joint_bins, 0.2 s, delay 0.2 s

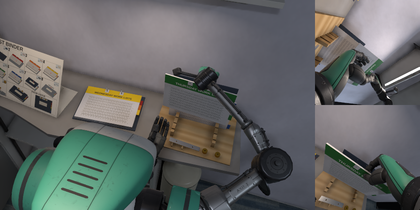R joints 110 51 -88 102 66 -76 57, 574 -183 1205, 15 0 -99, 99 -6 15, 0, tips 15 39 124, 20 53 125, 7 53 124, -10 41 57, -22 40 52. L joints 59 10 -111 83 -68 -100 -73, 457 -43 1055, 31 -12 94, -95 -5 30, 42, tips 15 -18 125, 21 -75 125, 4 -75 125, -13 -76 122, -27 -78 109. Torso joints 317. Base. Camera -248 -171 2050, 62 12 -77, 25 -97 5

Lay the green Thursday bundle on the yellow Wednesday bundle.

140 104 134 114 146 99 131 0 128 128 128 127 127 127 128 128 129 128 128 128 128 129 127 126 125 129 122 123 130 130 113 128 128 128 128 128 128 128 128 128 128 128 128 128 128 128 128 128 128 128
